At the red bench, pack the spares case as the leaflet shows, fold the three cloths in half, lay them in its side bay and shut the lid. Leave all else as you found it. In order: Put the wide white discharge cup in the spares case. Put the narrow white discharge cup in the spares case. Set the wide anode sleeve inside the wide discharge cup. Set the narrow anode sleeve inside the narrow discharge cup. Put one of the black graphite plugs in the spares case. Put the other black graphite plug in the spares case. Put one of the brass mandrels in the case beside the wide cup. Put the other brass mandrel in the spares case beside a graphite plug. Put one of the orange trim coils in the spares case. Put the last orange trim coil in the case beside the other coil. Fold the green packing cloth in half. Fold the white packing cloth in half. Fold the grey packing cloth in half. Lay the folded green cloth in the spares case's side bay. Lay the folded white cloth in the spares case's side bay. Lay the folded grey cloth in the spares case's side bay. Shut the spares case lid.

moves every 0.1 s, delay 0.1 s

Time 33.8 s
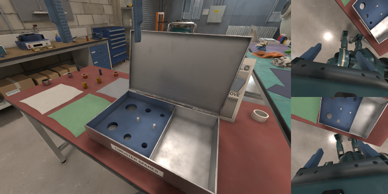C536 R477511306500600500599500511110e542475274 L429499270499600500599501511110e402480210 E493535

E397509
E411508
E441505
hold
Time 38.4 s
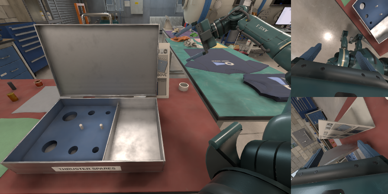C538 R543541397418554521546582468110e604532315 L419498237499600500586501551110e418480170 E468537

hold
hold
hold
hold
R503504500501499497470
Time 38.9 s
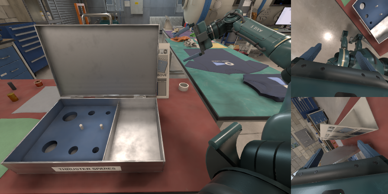C538 R542541398418553522546583468110e603532316 L419498237499600500586501551110e418480171 E468537

R506508501501497492500
R509512502502496488500
R510514502503495486500
R512516502504494484500
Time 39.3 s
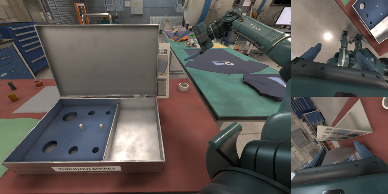C538 R545545399425563520557577472082e601530317 L419498237499600500586501551110e418480171 E468537

R512516502504494484500
R512516502504495484500
R512516502503495484500
R513515503503494484500
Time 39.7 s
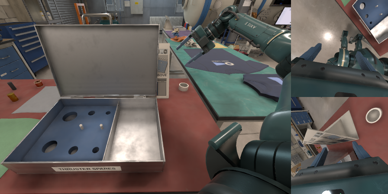C538 R550552400439578518575563482080e599528319 L419498237499600500586501551110e418480171 E468537

R513514503504494484500
R513515503504495484500
R513515503504495484500
R512516503504495484500
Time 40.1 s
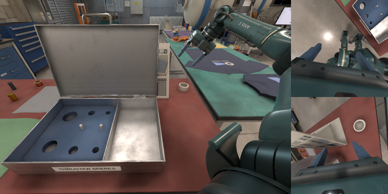C538 R555558401458589518589544491080e597527320 L419498237499600500586501551110e418480171 E468537

R511519504503495484500
R510525506502495484500
R509531508501495484500
R507537509500495484500e489506510
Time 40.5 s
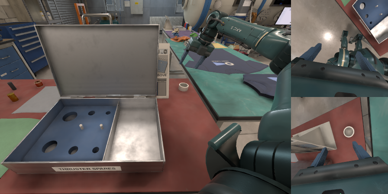C538 R560567403478596519597523500080e595526322 L419498237499600500586501551110e418480171 E468537

R506541510499496484500
R505534508499497488500
R503522506500498492500
R501510503
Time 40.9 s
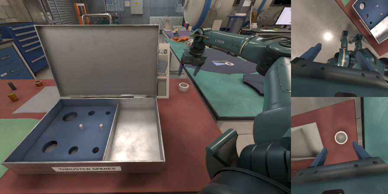C538 R562583406496599517600503505080e590529326 L419498237499600500586501551110e418480170 E468537

R500503501
R500500500500500499500
hold
R500500500500500500500
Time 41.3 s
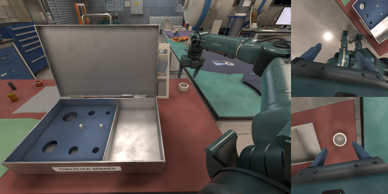C538 R562584407499599517600500506080e589529327 L419498237499600500586501551110e418480171 E468537

R500501500500500501496
R500507501
R500514503500500500496
R501522504
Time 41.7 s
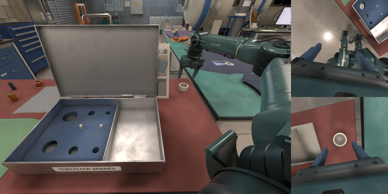C538 R562585407498599517600501506076e589529327 L419498237499600500586501551110e418480171 E468537

R501527505
R500529505
R499528505
R500522504
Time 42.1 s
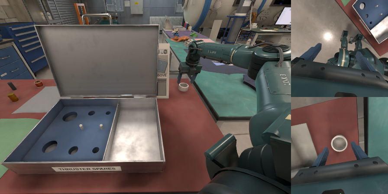C538 R562597409498599517600501506072e586534329 L419498237499600500586501551110e418480170 E468537

R501515503501501500497
hold
R500502500500500500500
hold
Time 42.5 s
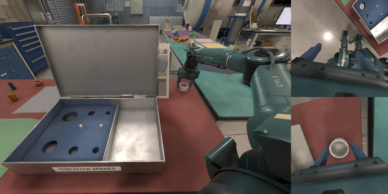C538 R563603410499598518600500505069e586535330 L419498237499600500586501551110e418480171 E468537

hold
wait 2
R500500500500500500496
hold
R500500500500500500496
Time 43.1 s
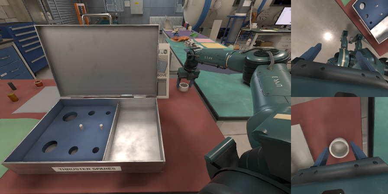C538 R563603410498598517600501506065e586535330 L419498237499600500586501551110e418480171 E468537

hold
R500500500500500500496
hold
R500500500500500500496
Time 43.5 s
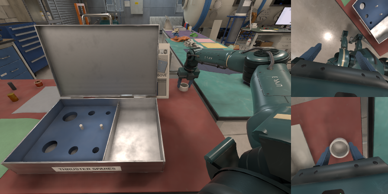C538 R563603410498598517600501506057e586535330 L419498237499600500586501551110e418480171 E468537

hold
R500500500500500500496
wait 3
R501488499
R501475497
R501464494
R501460491
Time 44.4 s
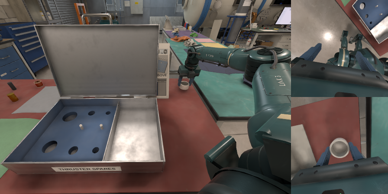C538 R563596409498598517600501506057e588533328 L419498237499600500586501551110e418480171 E468537

R499463485500499500500
R497471477
R495481468500498500500
R493488461499498500500
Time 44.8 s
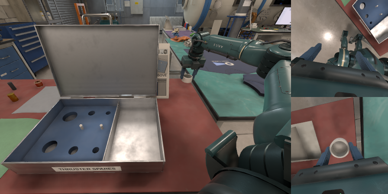C538 R562582402498598518600500507057e596531322 L419498237499600500586501551110e418480171 E468537

R492492456499497500500
R491494454
R491495454500498500500
R490496453499497500500
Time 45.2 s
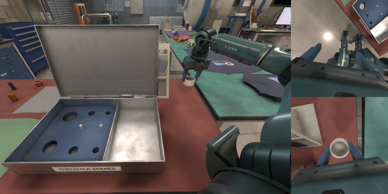C538 R559578383498598518599500510057e606536313 L419498237499600500586501551110e418480171 E468537

R490495453499497500500
R490495454499497500500
R487495457499497500500
R484496461499497501500
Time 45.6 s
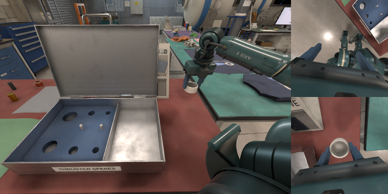C538 R554576364497598518599500514057e612542306 L419498237499600500586501551110e418480171 E468537

R480497465499497501500
R477498469499497500500
R471498474499497500500
R467498480499497500500
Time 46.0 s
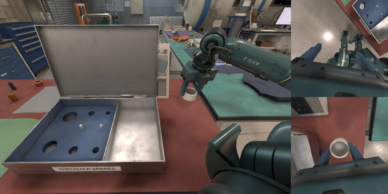C538 R547575351496598518598500518057e612542306 L419498237499600500586501551110e418480171 E468537

R463499485500497500500
R459500488500496500500e479474522
R455501492500496501500e473471524
R454500496500497501500
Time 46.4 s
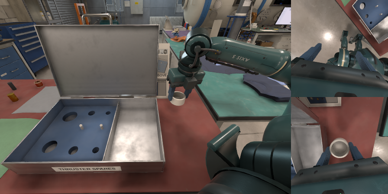C538 R530575344496598517597500523057e602531316 L419498237499600500586501551110e418480171 E468537

R453501497500497500500
R452500497500496500500
R452500496500496501500
R453501496500496501500
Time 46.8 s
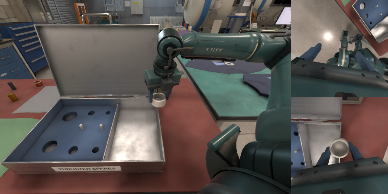C538 R512575343496598517596499527057e589522325 L419498237499600500586501551110e418480171 E468537

R453501497500497501500e456483515
R452501497500497501500e454484512
R453500496500496500500
R453501496500496500500
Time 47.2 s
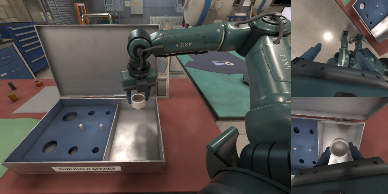C538 R489576341494598516595500533057e565514333 L419498237499600500586501551110e418480171 E468537

R453500497500497501500
R453501497500497501500
R453501497500496500500
R452501497500496500500e454498497
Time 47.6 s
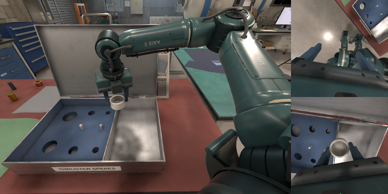C538 R472576340493599516593500537057e551514335 L419498237499600500586501551110e418480171 E468537

R453501498501497501500
R453502499501497501500
R454503501500497500500
R454504503500498500500
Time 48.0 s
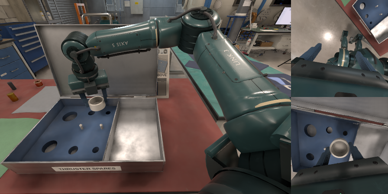C538 R449577339493599516591500542057e526515332 L419498237499600500586501551110e418480171 E468537

R454505505
R454506507
R455507509
R457507509
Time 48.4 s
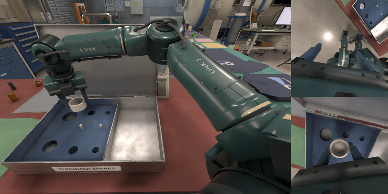C538 R430579341493599515590500543057e506521325 L419498237499600500586501551110e419480171 E468537

R466505507
R477503506
R489501504
R497500502
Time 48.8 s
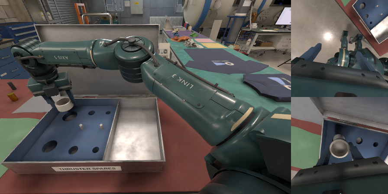C538 R417581344492599515590500543057e494527317 L419498237499600500586501551110e419480171 E468537

hold
hold
hold
R500507500
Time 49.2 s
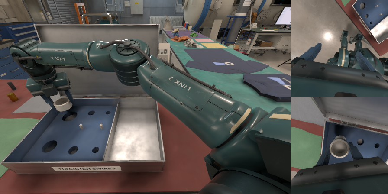C538 R417581344492598516590500543057e494527317 L419498237499600500586501551110e418480171 E468537

R500514500
R500521501
R500523501
R500521500
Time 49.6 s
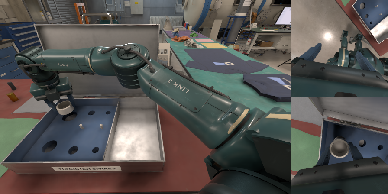C538 R417589344492598516590500543057e494531318 L419498237499600500586501551110e418480171 E468537

R499514500
R500506500
hold
hold
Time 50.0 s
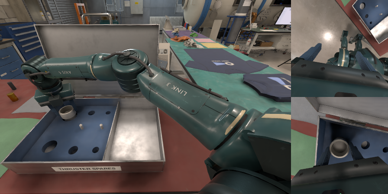C538 R417593344492598516590500543057e494533318 L419498237499600500586501551110e418480171 E468537

hold
R499502499
R499505499
R499505499
R499503500
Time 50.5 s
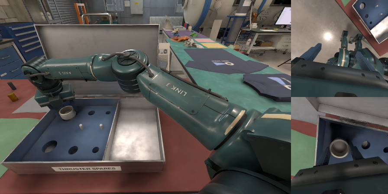C538 R416594344492598516590500543057e494533318 L419498237499600500586501551110e418480171 E468537

R500502500
R500501500
hold
hold
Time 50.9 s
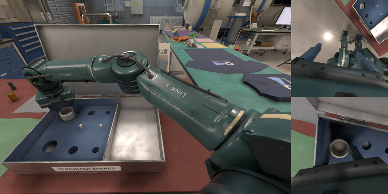C538 R416595344492598516590500543057e493534318 L419498237499600500586501551110e418480171 E468537

hold
R501501500
R501503500
R500504500
R500505500
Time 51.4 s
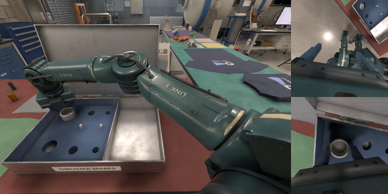C538 R416596344492598516590500543057e494534318 L419498237499600500586501551110e418480171 E468537

R500506500
R500508500
R500507500
R500504500
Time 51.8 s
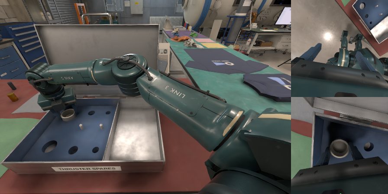C538 R416599344492598516590500543057e493536318 L419498237499600500586501551110e418480171 E468537

hold
hold
R500502500
R500503501
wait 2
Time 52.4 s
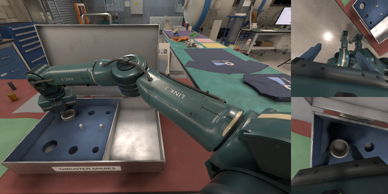C538 R416599344492598516590500543057e493536318 L419498237499600500586501551110e418480171 E468537

hold
R500504501500500500511
hold
R501504501
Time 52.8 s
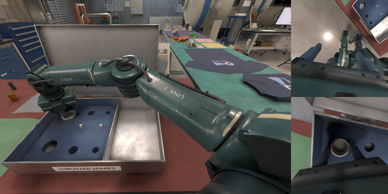C538 R416599344493598516590500543068e493536318 L419498237499600500586501551110e418480171 E468537

hold
hold
hold
R500492500
R501480500
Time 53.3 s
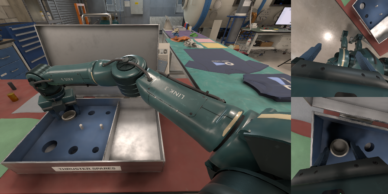C538 R416598344493598516590500543068e493536318 L419498237499600500586501551110e418480171 E468537

R504468500500500501500
R509464497
R519468495500501500500
R530477492500502500500e532473519
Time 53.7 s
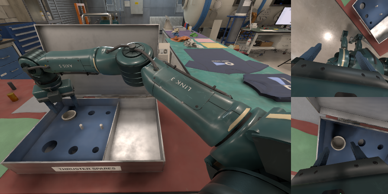C538 R420585343492598516591500543068e499527322 L419498237499600500586501551110e418480171 E468537

R537483490499503500500e539472519
R541485489499504500500e540475517
R542486488e540481515
R543486488500503499500
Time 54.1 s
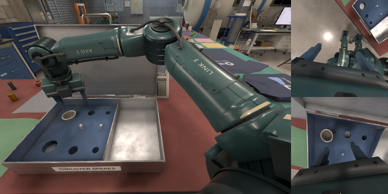C538 R437578338492598516592501539068e516516329 L419498237499600500586501551110e418480171 E468537

R543486488500504499500
R542487489499504500500
R542488490499503500500
R543489492499503499500
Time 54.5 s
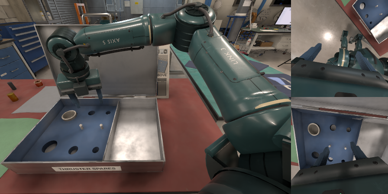C538 R455572334493598516594501534068e533511332 L419498237499600500586501551110e418480171 E468537

R543491494500503499500
R544493496500504500500
R545495498499504500500e543497499
R546496500499504499500e544499497
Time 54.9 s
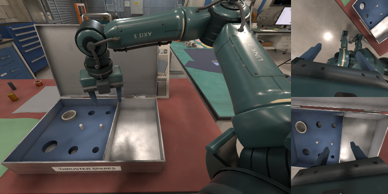C538 R473569332494598517596501529068e551509332 L419498237499600500586501551110e418480171 E468537

R546497501500504499500e544503496
R546498502500504499500e545507494
R545498502500503500500e545509492
R546498502500503500500e546512489
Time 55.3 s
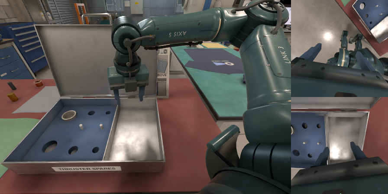C538 R490568332495598517597501524068e566510331 L419498237499600500586501551110e418480171 E468537

R546498502500504499500e544513487
R544499502499504499500
R534499502
R523499501500502500500
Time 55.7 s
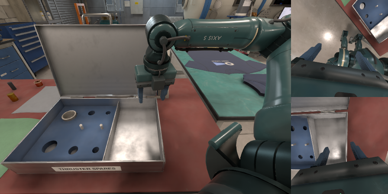C538 R510567333496599517598501520068e588518324 L419498237499600500586501551110e418480171 E468537

R511499500
hold
R500500500500500499500
hold
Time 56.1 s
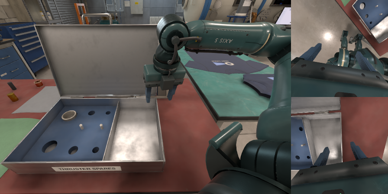C538 R513567333496598517598501519068e591520323 L419498237499600500586501551110e418480171 E468537

hold
B500501499
B499503496
B499506493
B499508490
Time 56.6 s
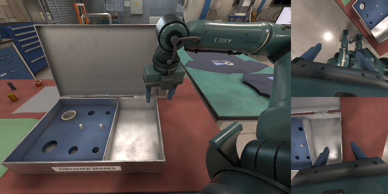C538 R513567333496598517598500518068e590519322 L419498237499600500586501551110e418480171 E468537

B499510488
B498512485
B498514483
B497516480
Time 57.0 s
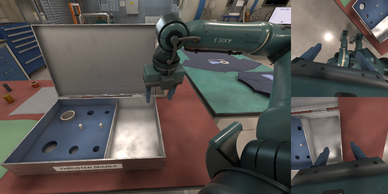C538 R513567333496598517598500519068e590519323 L419498237499600500586501551110e418480171 E468537

B497518477
B497521474
B497523472
B497525470
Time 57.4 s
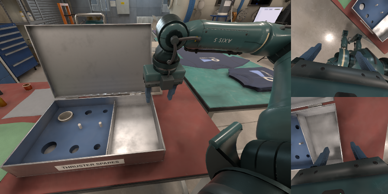C538 R513567333496598517598501519068e590519321 L419498237499600500586501551110e417480171 E468537

B496526468
B496527465
B496529463
B496531461
